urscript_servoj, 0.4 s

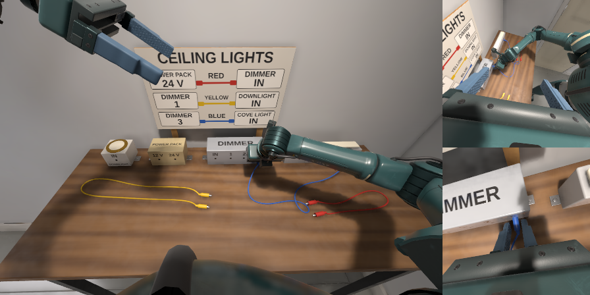R joints 53 50 -67 108 -141 77 67, 524 -241 45, 50 -8 -86, -18 -98 -1, 23. L joints 84 27 -41 95 -67 88 -23, 421 17 431, -9 -79 -60, -99 13 -1, 110. Torso joints 377. Base. Head -12 42. Camera 111 -17 512, 73 -15 -67, -20 -98 0
servoj([0.9261, 0.8666, -1.1754, 1.8796, -2.4672, 1.3437, 1.1673]) # right
rq_move(202) # right
servoj([1.4730, 0.4790, -0.7204, 1.6527, -1.1635, 1.5417, -0.3988]) # left
rq_move(0) # left
set_torso([0.377])
set_base([0.000, 0.000, 0.0000])
set_head([-0.2041, 0.7321])

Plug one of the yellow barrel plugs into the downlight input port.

servoj([0.9337, 0.8873, -1.1656, 1.9165, -2.4494, 1.3622, 1.1637]) # right
rq_move(196) # right
servoj([1.4576, 0.4784, -0.7341, 1.6583, -1.1755, 1.5434, -0.4168]) # left
rq_move(23) # left
set_base([0.000, 0.000, -0.0002])
